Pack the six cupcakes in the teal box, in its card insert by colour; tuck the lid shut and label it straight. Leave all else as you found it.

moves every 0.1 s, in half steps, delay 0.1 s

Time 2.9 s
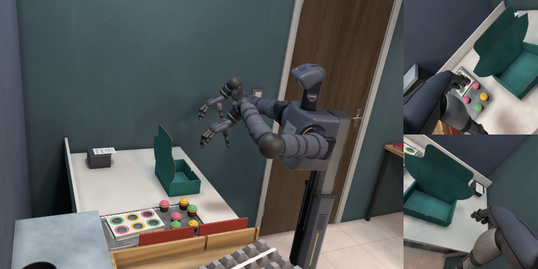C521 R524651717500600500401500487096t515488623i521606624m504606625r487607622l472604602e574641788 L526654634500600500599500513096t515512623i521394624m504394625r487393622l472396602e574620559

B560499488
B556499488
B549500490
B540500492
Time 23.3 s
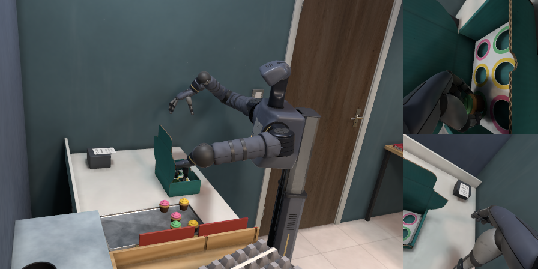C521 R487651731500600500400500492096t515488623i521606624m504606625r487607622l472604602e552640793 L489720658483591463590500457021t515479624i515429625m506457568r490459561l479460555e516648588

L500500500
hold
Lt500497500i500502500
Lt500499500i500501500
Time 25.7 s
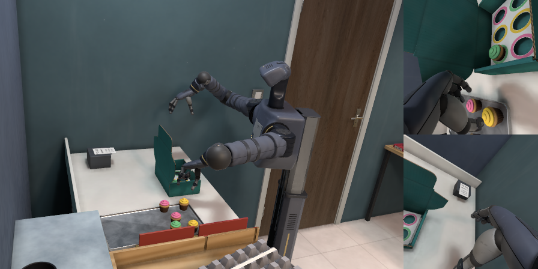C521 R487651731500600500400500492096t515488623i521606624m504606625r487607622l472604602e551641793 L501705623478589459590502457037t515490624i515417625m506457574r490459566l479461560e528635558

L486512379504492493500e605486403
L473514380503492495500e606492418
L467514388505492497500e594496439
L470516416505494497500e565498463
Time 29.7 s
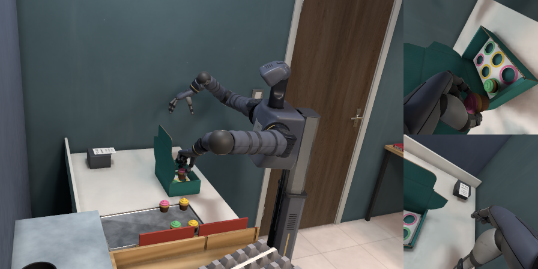C521 R487651731500600500400500492096t515488623i521606624m504606625r487607622l472604602e551641793 L495697648466592478546496411025t515481624i515427625m506456568r490458561l478460555e528621560

L451516601500528500500e456500590
L450522599502528500500e463508588
L451528597504528501500e469518581
L452536591504528501500e475522582
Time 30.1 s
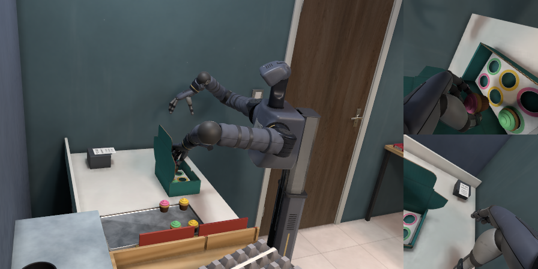C521 R487651731500600500400500492096t515488623i521606624m504606625r487607622l472604602e551641793 L484701671462592486526496403024t515481624i515427625m506456568r490458560l478460555e518621580

L456542582506530501500e481534576
Re500496500 L469544558506526501500e487552542
L480540530505518503500e494550515
L490526508503510503500e498534500
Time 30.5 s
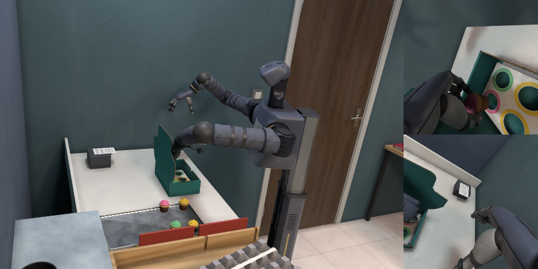C521 R487651732500600500400500492096t515488623i521606624m504606625r487607622l472604602e551640793 L476709687460592496506499400024t515481624i515427625m506456568r490458560l478460555e514628595

Re500502500 L499508498502504500500e499516496
Le501500496
Re498504500
hold
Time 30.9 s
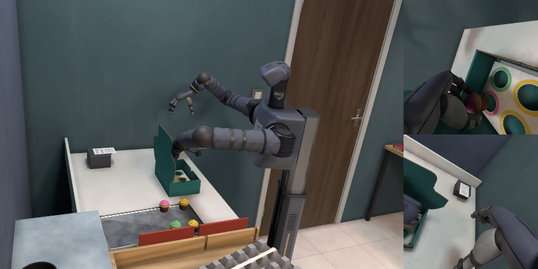C521 R487651731500600500400500492096t515488623i521606624m504606625r487607622l472604602e551641793 L476711688459591499503500400024t515481624i515427625m506456568r490458560l478460555e514632595

L498500500
hold
L500502498
L500514502
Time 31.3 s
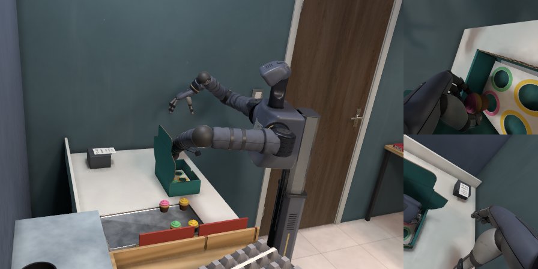C521 R487651731500600500400500492096t515488623i521606624m504606625r487607622l472604602e552640793 L475711688459591499503500400024t515481624i515428625m506456568r490458560l478460555e513631596

L499526504
L500530502
L500528500
L502526500
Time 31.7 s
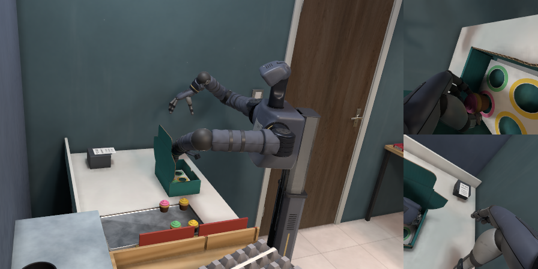C521 R487651732500600500400500492096t515488623i521606624m504606625r487607622l472604602e552640793 L475716688459591499503500400024t515481624i515428625m506456568r490458560l478460555e513635597

L502522500
L500512500
hold
hold
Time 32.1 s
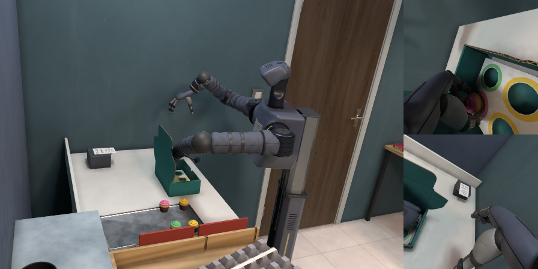C521 R487651731500600500400500492096t515488623i521606624m504606625r487607622l472604602e552640793 L475721688459591499503500400024t515480624i515428625m506456568r490458560l478460555e513639597

Lt500498500
Lt500499500i500501500
Lt500501500i500499500
Lt500502500i500497500
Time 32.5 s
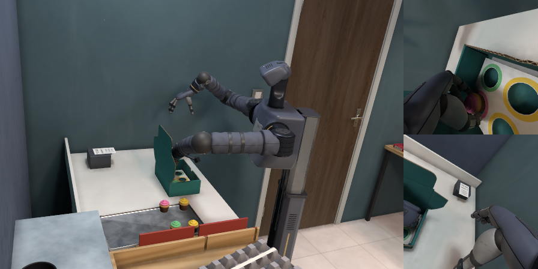C521 R487651731500600500400500492096t515488623i521606624m504606625r487607622l472604602e552640793 L475721688459591499503500400024t515481624i515427625m506456568r490458560l478460555e513639597

Lt500504500i500496500
Lt500504500i500496500
Li500497500m500500501r500500501l500500501
Lt500502500i500497500m500501503r500501503l500500502
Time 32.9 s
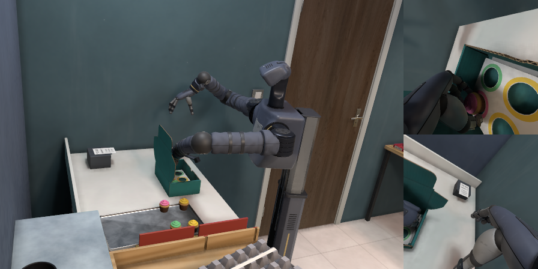C521 R487651731500600500400500492096t515488623i521606624m504606625r487607622l472604602e552640793 L475721688459591499503500400030t515485624i515423625m506456568r490458561l478460555e513639597

Lm500501505r500502503
Lr500501503l500500502
L500498500t500501500m500500503
L500486498r500500502
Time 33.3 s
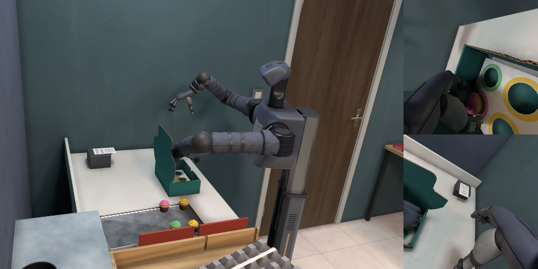C521 R487651731500600500400500492096t515488623i521606624m504606625r487607622l472604602e552640793 L475721688459591499503500400032t515486624i515421625m506457572r490460564l478460557e513639597

L501472496l501501502
L505456489497498497500i500499500
L512446476493496494500
L528452445490494489500
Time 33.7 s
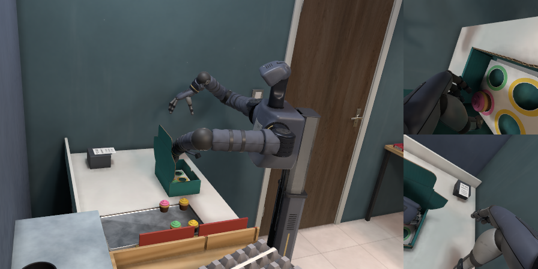C521 R487651731500600500400500492096t515488623i521606624m504606625r487607622l472604602e552640793 L476713687461592497504498400033t515487624i515420625m506457574r490460566l479461559e513634596

L543466414489494487500e517464426
L551476397489494487500e525474411
L552482392491492487500
L551488391492492490500
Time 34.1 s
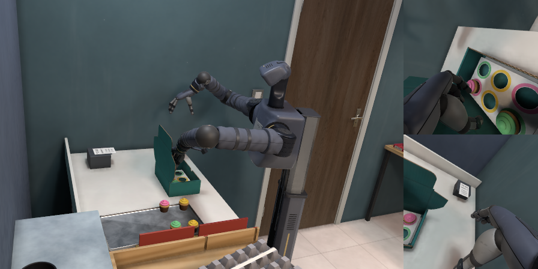C521 R487651731500600500400500492096t515488623i521606624m504606625r487607622l472604602e552640793 L486706668469594488508490401033t515487624i515420625m506457574r490460566l479461560e517625581

L549490391493492488500
L547490390495492488500e557474407
L543492387497490489500e564480409
L540492384501488488500e578490406
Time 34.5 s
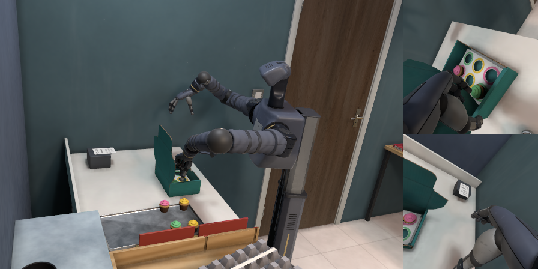C521 R487651732500600500400500492096t515488623i521606624m504606625r487607622l472604602e552640793 L495704647476596483513486402033t515487624i515420625m506457574r490460566l479461560e527620561

L535494381503488486500
L524496380503486486500
L515498378506484485500
L503502377508484485500
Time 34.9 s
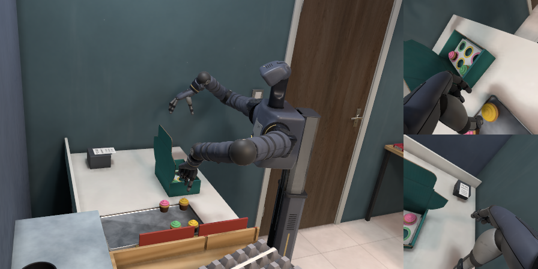C521 R487651731500600500400500492096t515488623i521606624m504606625r487607622l472604602e552640793 L503702621486598484521487403033t515487624i515420625m506457574r490460566l479461560e547620541

L492508376510482486500e587526452
L482512378512482485500e568524468
L472516382515482483500e547526479
L467522386515480483500e523524489
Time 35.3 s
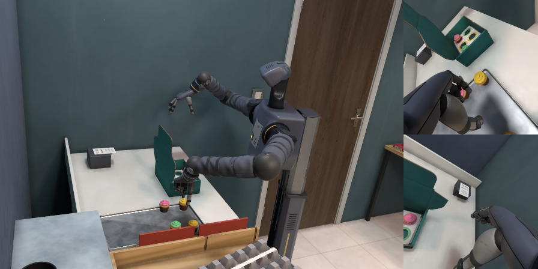C521 R487651731500600500400500492096t515488623i521606624m504606625r487607622l472604602e552640793 L501704591500600493534493406033t515487624i515420625m506457574r490460566l479461560e566626529

L463526394515480483500
L469528418517480484500
L478526449514484487500
L488514476508490492500
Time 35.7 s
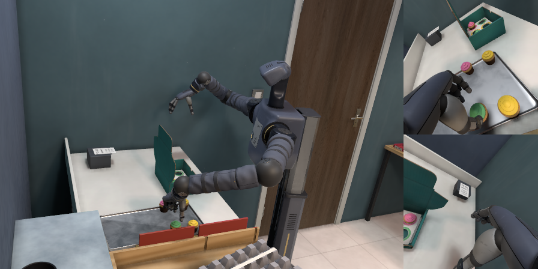C521 R487651731500600500400500492096t515488623i521606624m504606625r487607622l472604602e552640793 L495710571513599507547500412033t515487624i515420625m506457574r490460566l479461560e568632528

hold
L502500500
hold
hold
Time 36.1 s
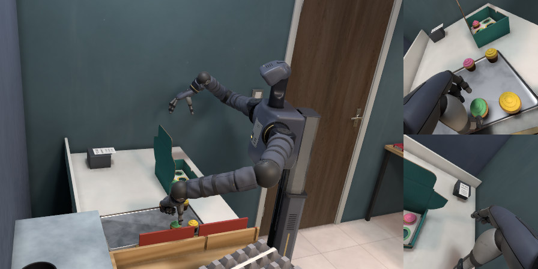C521 R487651732500600500400500492096t515488623i521606624m504606625r487607622l472604602e552640793 L494711570515598509549501413033t515487624i515420625m506457574r490460566l479461560e567633528

hold
L500512500t500503500i500497500
L502524500
L502530500
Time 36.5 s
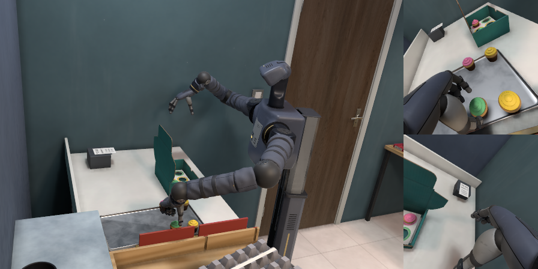C521 R487651731500600500400500492096t515488623i521606624m504606625r487607622l472604602e552640793 L495713570515598509549500413035t515488624i515418625m506457574r490460566l479461560e567633529

L500530500
L500528500
L500524500
L500514500
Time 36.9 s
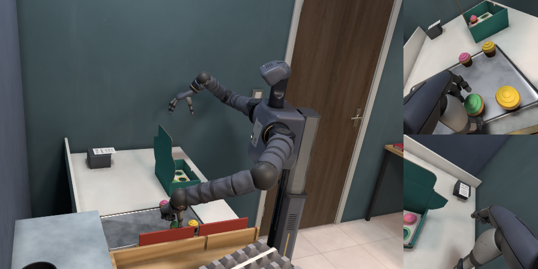C521 R487651731500600500400500492096t515488623i521606624m504606625r487607622l472604602e552640793 L495719570515598509549500413037t515489624i515417625m506457574r490460566l479461560e565636529

hold
hold
Lt500495500i500505500
Lt500492501i500508501
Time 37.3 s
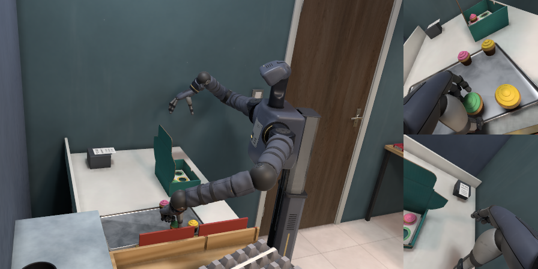C521 R487651731500600500400500492096t515488623i521606624m504606625r487607622l472604602e552640793 L495720570515598509549500413037t515489624i515417625m506457574r490460566l479461560e565637529

Lt501495500i501505500m500500499r500500499l500500499
Lt500498500i500502500m500500501r499500500l500501500
Lt500497500i500505500
Li500504500m500500501r500500501l500500501
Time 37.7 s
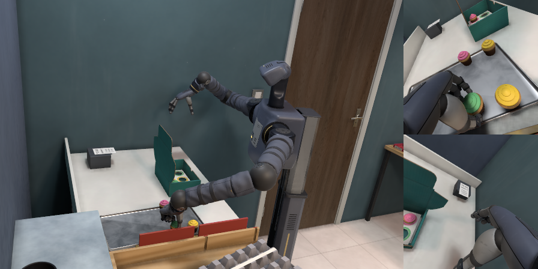C521 R487651731500600500400500492096t515488623i521606624m504606625r487607622l472604602e552640793 L495720570515598509549500413028t515483624i515423625m506457574r490460565l479461559e565637529

Lt501500500i500500501
Lt501496499i501503499m500500498r500499499l500499499
L500496500t500496499m500500497r500500497l501500497
L500478500t500495499i500506499m500500497e505486497
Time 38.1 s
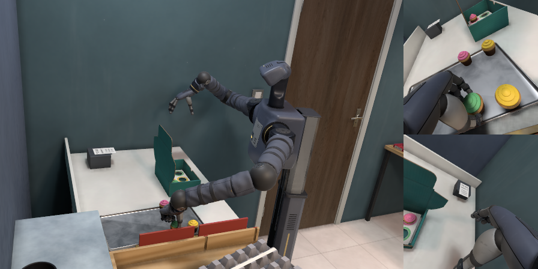C521 R487651731500600500400500492096t515488623i521606624m504606625r487607622l472604602e552640793 L495720570515598509549500413027t515482624i515425625m506457573r490460565l479461559e565637529

L502458507498500500500i500505500m500500497r500500497l500500497e508476494
L512450534495500497500m500500497
L522452566491498496500r500499498
L528458592491498496500
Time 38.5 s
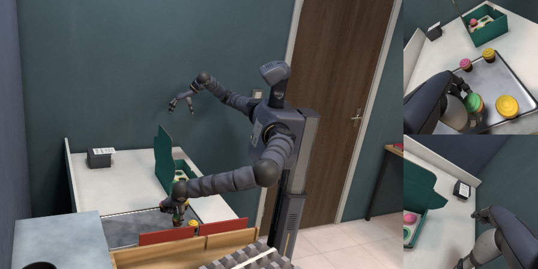C521 R487651731500600500400500492096t515488623i521606624m504606625r487607622l472604602e552640793 L496712574517598506550497413025t515482624i515426625m506457569r490460562l478461556e566633529

L535464606493498496500
L535468612495498497500
L533470614497496497500
L530472615497494497500
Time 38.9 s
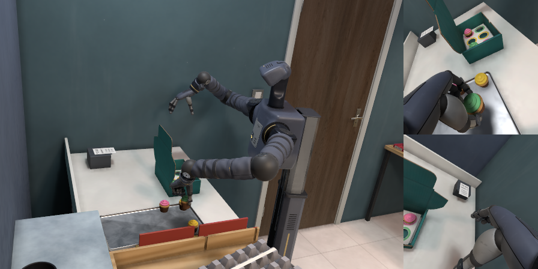C521 R487651731500600500400500492096t515488623i521606624m504606625r487607622l472604602e552640793 L504704598519598501551491414025t515481624i515426625m506457569r490459561l478461556e565627530

L528474617496494499500
L522476617498492500500e430460546
L515478619500488500500t500495500m500499499l501499499e424458557
L507482619501486502500e421462568
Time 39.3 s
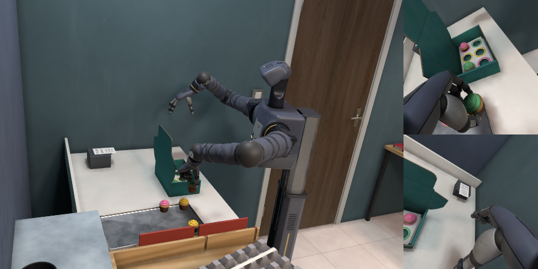C521 R487651731500600500400500492096t515488623i521606624m504606625r487607622l472604602e552640793 L509698623519598499555489417025t515481624i515426625m506457569r490459561l478461556e552620537

L500488620503482503500
L488496619505478503500
L478504618505476505500
L469512614505474505500
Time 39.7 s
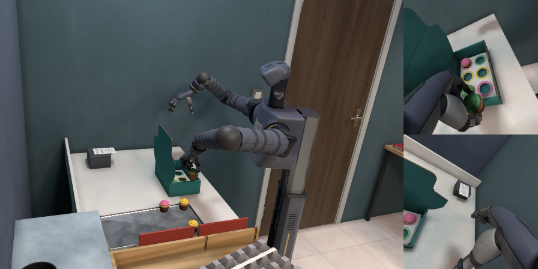C521 R487651731500600500400500492096t515488623i521606624m504606625r487607622l472604602e552640793 L508697650517599503566492425024t515480624i515426625m506456568r490459561l479460555e534615555

L461518612505472505500e435538599
L456524608505470503500e445546604
L454530606505470503500e454552600
L455536602505466503500e464560602
